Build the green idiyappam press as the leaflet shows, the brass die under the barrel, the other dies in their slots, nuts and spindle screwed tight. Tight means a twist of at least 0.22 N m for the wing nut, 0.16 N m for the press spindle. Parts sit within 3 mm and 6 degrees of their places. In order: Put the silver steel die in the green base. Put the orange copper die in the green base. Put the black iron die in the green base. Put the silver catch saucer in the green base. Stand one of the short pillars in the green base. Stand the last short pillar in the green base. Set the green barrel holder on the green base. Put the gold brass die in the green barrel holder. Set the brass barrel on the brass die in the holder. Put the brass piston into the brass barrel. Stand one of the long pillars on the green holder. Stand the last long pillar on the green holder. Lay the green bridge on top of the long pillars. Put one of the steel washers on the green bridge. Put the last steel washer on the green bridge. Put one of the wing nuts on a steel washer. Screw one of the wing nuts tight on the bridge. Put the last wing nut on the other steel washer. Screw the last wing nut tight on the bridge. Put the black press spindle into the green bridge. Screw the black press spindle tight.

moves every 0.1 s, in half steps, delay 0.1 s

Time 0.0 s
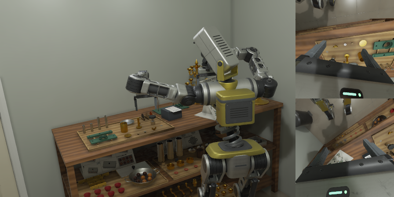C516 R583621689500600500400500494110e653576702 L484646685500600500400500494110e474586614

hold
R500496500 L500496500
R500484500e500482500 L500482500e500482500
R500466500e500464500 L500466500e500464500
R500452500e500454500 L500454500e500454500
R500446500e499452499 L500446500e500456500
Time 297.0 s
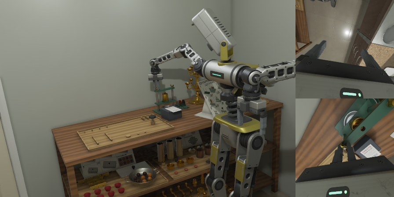C516 R505647807500600500594500466014e562569769 L592623523500600500541500409110e662564540

hold
hold
hold
R498500501500506500527
hold
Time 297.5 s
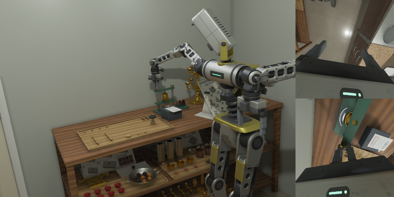C516 R505647807500600500586500448015e562569769 L592623523500600500541500409110e662564540

hold
hold
R502482499
R501452497
R497452477500494500500
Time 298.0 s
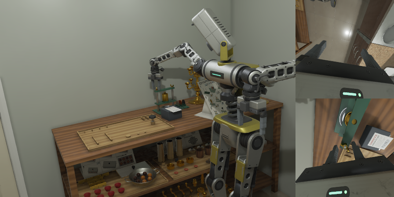C516 R505643807500600500584500447042e562567768 L592623523500600500541500409110e662564540

R488486438500484500500
R484522407500478500530e517484498
R481538397498476501500
R483542396498474501500
R482544395500474500500
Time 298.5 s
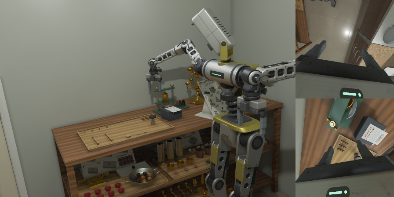C516 R501647784500600500593500464072e565563768 L592623523500600500541500409110e662564540

R482544395500474500500
R482544395497474499500
R483544396497476499500
R482544395498476501500
R482544395500474500500
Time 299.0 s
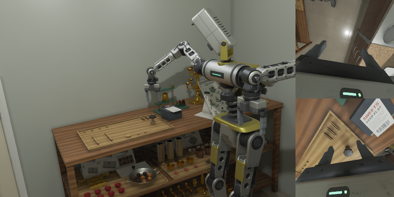C516 R496658756500600499599500486072e557567767 L592623523500600500541500409110e662564540

R481544397500474500500e458556501
R485542413498480501500e462560500
R489540443498486501500
R497530472
R500516491500498500500
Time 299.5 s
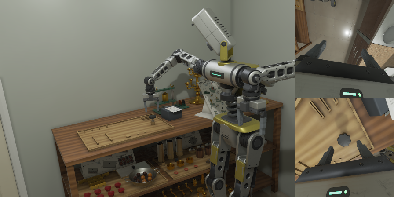C516 R492669737500600499600500502072e548579767 L592623523500600500541500409110e662564540

hold
R500500500
hold
R498500501500494500500
R499502503500484500500
R500504504500474500500
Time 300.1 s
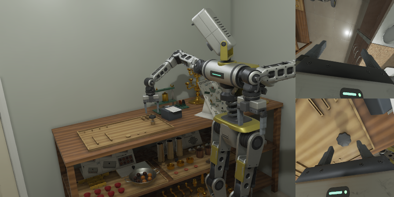C516 R492670737500600499600500506072e548580767 L592623523500600500541500409110e662564540

R501506506500466500500
R499506507500464500500
R498508505500464500500
R499520503500472500500
R499536503500486500500
